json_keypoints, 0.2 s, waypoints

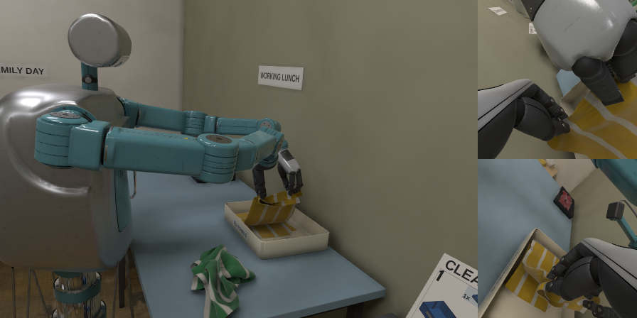R 541 104 160, 14 0 -99, 1 100 0, 0, tips 15 37 124, 22 50 125, 4 51 125. L 648 131 161, 21 9 -97, -41 91 0, 0, tips 16 -36 125, 22 -50 125, 4 -50 125. Base. Camera 276 -994 551, 16 96 -24, 99 -15 5
{"right": {"points": [523.8, 104.9, 278.4, 540.6, 94.4, 159.6, 540.7, 114.4, 159.6], "thumb": [14.7, 37.1, 124.3], "index": [21.7, 49.6, 125.1], "middle": [4.1, 50.9, 124.9]}, "left": {"points": [622.8, 119.7, 277.7, 643.7, 140.1, 160.9, 651.9, 121.9, 160.9], "thumb": [15.5, -36.2, 124.9], "index": [22.4, -49.8, 125.4], "middle": [4.5, -49.7, 124.6]}, "base": [0.0, 0.0, 0.000]}

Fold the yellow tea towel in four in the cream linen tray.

{"right": {"points": [520.1, 107.9, 307.0, 540.0, 97.4, 188.7, 540.1, 117.4, 188.6], "thumb": [18.5, 63.8, 112.1], "index": [19.1, 32.9, 116.9], "middle": [4.8, 42.3, 120.3]}, "left": {"points": [621.1, 121.9, 306.3, 644.0, 143.3, 190.0, 652.2, 125.0, 190.0], "thumb": [18.3, -65.5, 112.1], "index": [19.2, -33.5, 117.6], "middle": [5.0, -42.1, 120.7]}, "base": [0.0, 0.1, 0.000]}
